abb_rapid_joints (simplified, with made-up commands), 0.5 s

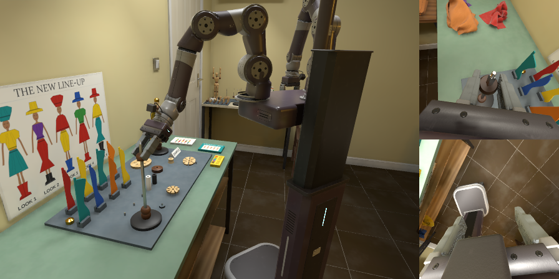R joints 21 8 25 128 0 20 -21, 304 -280 350, 0 0 -100, 0 -100 0, 94. L joints 69 9 76 80 -124 40 -16, 93 613 280, -31 70 -65, 92 40 -1, 34. Torso joints 881. Base. Camera -670 809 621, 80 -48 -35, -51 -86 2
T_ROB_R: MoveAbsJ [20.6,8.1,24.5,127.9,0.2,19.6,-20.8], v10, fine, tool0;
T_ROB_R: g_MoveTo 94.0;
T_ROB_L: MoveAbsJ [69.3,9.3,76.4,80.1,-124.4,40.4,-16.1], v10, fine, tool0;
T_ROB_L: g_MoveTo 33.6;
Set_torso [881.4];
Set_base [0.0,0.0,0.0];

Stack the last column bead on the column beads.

T_ROB_R: MoveAbsJ [20.6,8.1,24.5,127.9,0.1,19.6,-20.6], v10, fine, tool0;
T_ROB_L: MoveAbsJ [69.4,39.5,79.9,54.6,-131.9,45.5,-6.3], v300, fine, tool0;
T_ROB_L: g_MoveTo 24.1;
Set_base [-0.1,0.1,0.0];
